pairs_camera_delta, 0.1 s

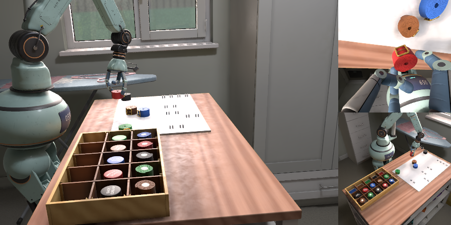R -259 -106 1562, -14 99 8, -22 5 -97, 49, tips 0 28 103, 51 29 147, -9 4 146. Base. Camera 475, -4 -95 -30

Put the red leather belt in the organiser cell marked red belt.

position x=-2 y=+15 z=-51 rotation rx=-0.6 ry=+1.5 rz=+0.4 grip=-15 thumb thumb_x=+0 thumb_y=+1 thumb_z=+0 index index_x=-8 index_y=-4 index_z=+1 middle middle_x=+8 middle_y=+2 middle_z=-3
